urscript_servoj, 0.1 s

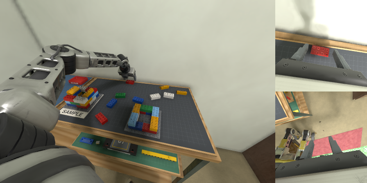R joints 144 72 -127 119 -69 97 24, 343 -320 184, 0 0 -100, 33 -94 0, 48. L joints 103 54 -120 68 -96 46 38, 625 456 57, 52 16 -84, 30 -95 0, 80. Torso joints 318. Base. Camera 113 48 406, 67 44 -59, 55 -84 0
servoj([2.5198, 1.2604, -2.2079, 2.0782, -1.2123, 1.6913, 0.4115]) # right
rq_move(143) # right
servoj([1.7894, 0.9352, -2.0970, 1.1801, -1.6676, 0.8093, 0.6663]) # left
rq_move(69) # left
set_torso([0.318])
set_base([0.000, 0.000, 0.0000])

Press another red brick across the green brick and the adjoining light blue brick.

servoj([1.7543, 0.9311, -2.1009, 1.1765, -1.6844, 0.7748, 0.6854]) # left
set_base([0.000, 0.000, 0.0002])
